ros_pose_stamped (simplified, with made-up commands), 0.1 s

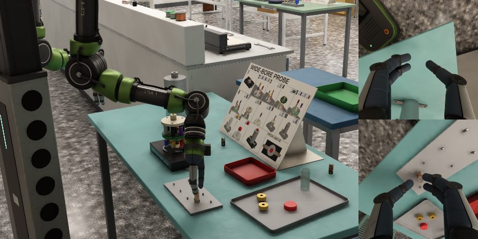R 201 -468 825, 0 0 -100, 74 68 0, 18, tips 0 -18 145, 12 17 146, -12 17 146. L 373 391 856, 0 0 -100, 64 77 0, 30, tips 0 24 145, 12 -23 146, -12 -22 146. Base. Camera -608 -1484 1511, 56 75 -34, 79 -61 -5
right_pose: {position: {x: 0.2006, y: -0.4682, z: 0.8250}, orientation: {x: -0.403, y: -0.915, z: 0.000, w: 0.002}}
right_gripper: {position: 0.0182}
right_thumb: {thumb_x: 0.0000, thumb_y: -0.0183, thumb_z: 0.1451}
right_index: {index_x: 0.0115, index_y: 0.0168, index_z: 0.1464}
right_middle: {middle_x: -0.0115, middle_y: 0.0172, middle_z: 0.1464}
left_pose: {position: {x: 0.3727, y: 0.3910, z: 0.8555}, orientation: {x: 0.339, y: 0.941, z: -0.002, w: 0.001}}
left_gripper: {position: 0.0298}
left_thumb: {thumb_x: 0.0000, thumb_y: 0.0241, thumb_z: 0.1449}
left_index: {index_x: 0.0115, index_y: -0.0231, index_z: 0.1464}
left_middle: {middle_x: -0.0115, middle_y: -0.0224, middle_z: 0.1464}
base: {forward: 0.0000, left: 0.0000, turn_left: 0.000}

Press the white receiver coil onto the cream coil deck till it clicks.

right_pose: {position: {x: 0.2009, y: -0.4685, z: 0.8129}, orientation: {x: -0.403, y: -0.915, z: 0.000, w: 0.002}}
right_gripper: {position: 0.0174}
right_thumb: {thumb_x: 0.0000, thumb_y: -0.0170, thumb_z: 0.1452}
right_index: {index_x: 0.0115, index_y: 0.0148, index_z: 0.1463}
right_middle: {middle_x: -0.0115, middle_y: 0.0152, middle_z: 0.1464}
left_pose: {position: {x: 0.3726, y: 0.3911, z: 0.8555}, orientation: {x: 0.339, y: 0.941, z: -0.002, w: 0.001}}
left_gripper: {position: 0.0299}
left_thumb: {thumb_x: 0.0000, thumb_y: 0.0236, thumb_z: 0.1448}
left_index: {index_x: 0.0115, index_y: -0.0232, index_z: 0.1463}
left_middle: {middle_x: -0.0115, middle_y: -0.0224, middle_z: 0.1462}
base: {forward: 0.0000, left: 0.0001, turn_left: 0.000}
